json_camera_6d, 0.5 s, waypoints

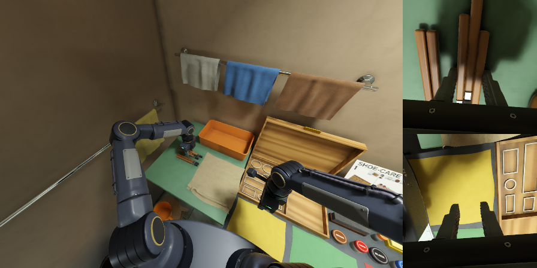R 242 271 533, 0 70 71, 53 -60 60, 30. L -81 122 898, 0 71 71, 50 -61 61, 36. Base. Head 15 45. Camera 736, 0 -71 -71
{"right": {"position": [0.242, 0.271, 0.533], "rotation": [-0.847, -0.381, 0.370, 0.531, -0.602, 0.597], "gripper": 0.030}, "left": {"position": [-0.081, 0.122, 0.898], "rotation": [-0.867, -0.352, 0.353, 0.499, -0.615, 0.611], "gripper": 0.036}, "base": [0.000, 0.000, 0.000], "head": [0.260, 0.787]}

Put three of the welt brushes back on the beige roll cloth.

{"right": {"position": [0.242, 0.271, 0.533], "rotation": [-0.847, -0.381, 0.370, 0.531, -0.602, 0.597], "gripper": 0.030}, "left": {"position": [-0.067, 0.105, 0.866], "rotation": [-0.867, -0.352, 0.354, 0.499, -0.614, 0.611], "gripper": 0.033}, "base": [0.000, 0.000, 0.000], "head": [0.263, 0.786]}
